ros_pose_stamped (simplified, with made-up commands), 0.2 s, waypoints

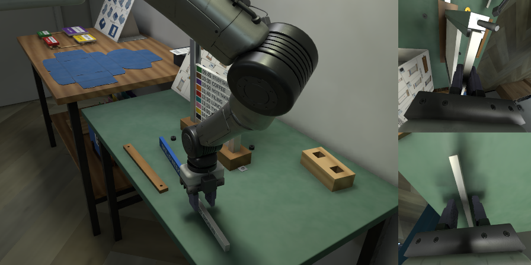R 270 -254 760, -1 -4 -100, 99 -14 -1, 32. L 481 -36 1060, -32 2 -95, -95 -1 32, 11. Camera -94 -813 1337, 46 73 -50, 85 -53 1
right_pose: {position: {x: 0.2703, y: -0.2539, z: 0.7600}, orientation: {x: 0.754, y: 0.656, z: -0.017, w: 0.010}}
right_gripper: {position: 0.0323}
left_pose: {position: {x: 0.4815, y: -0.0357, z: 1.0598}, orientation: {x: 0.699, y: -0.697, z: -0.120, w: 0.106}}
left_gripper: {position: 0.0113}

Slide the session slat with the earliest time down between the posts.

right_pose: {position: {x: 0.2711, y: -0.2477, z: 0.7387}, orientation: {x: 0.755, y: 0.656, z: 0.000, w: -0.003}}
left_pose: {position: {x: 0.4799, y: -0.0346, z: 1.0570}, orientation: {x: 0.703, y: -0.706, z: -0.066, w: 0.057}}
left_gripper: {position: 0.0003}
